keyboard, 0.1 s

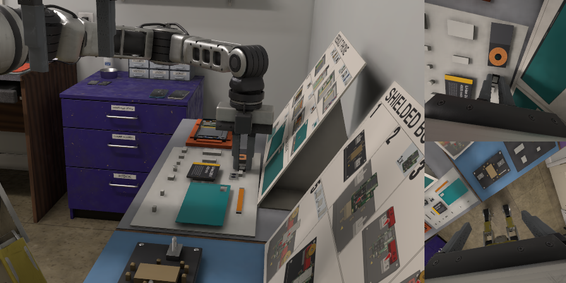R -166 109 617, 0 100 0, -45 0 -89, 110. L 75 379 947, 0 100 -1, 99 0 -16, 15. Base. Camera 394, 1 33 94, 100 -3 0

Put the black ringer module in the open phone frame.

L> a2 r7 w3 x15
